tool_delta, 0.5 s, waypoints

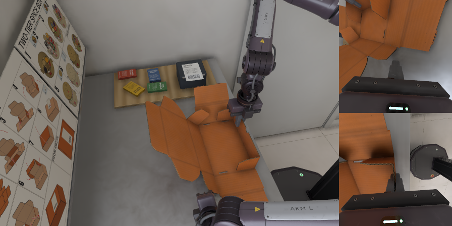R 232 753 595, -3 100 -1, 99 4 17, 2. L 81 767 298, 5 75 66, 25 64 -73, 0. Base. Camera 1653, -4 75 66, 100 5 0

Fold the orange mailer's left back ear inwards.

R500501501500500500498 L518471519512495503501 B500500500
